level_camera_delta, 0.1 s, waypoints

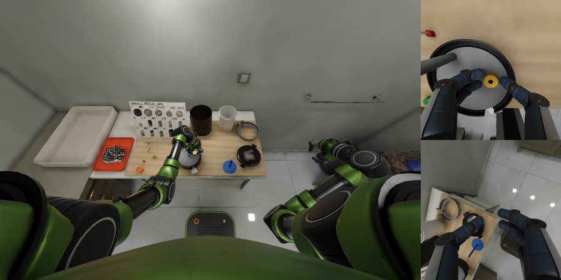R 497 606 301, 15 94 31, 45 22 -87, 24, tips 0 -21 145, 12 20 146, -12 20 146. L -111 894 455, -7 100 1, 99 7 -16, 29, tips 0 24 145, 12 -22 146, -12 -23 146. Base. Head 0 58. Camera 1822, 0 85 53, 100 0 0

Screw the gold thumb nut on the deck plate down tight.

R500500500500498500501t500500500i500500500m500500500 L501500499501424499501t500500500i500499500m500500500 B500499500 E498500
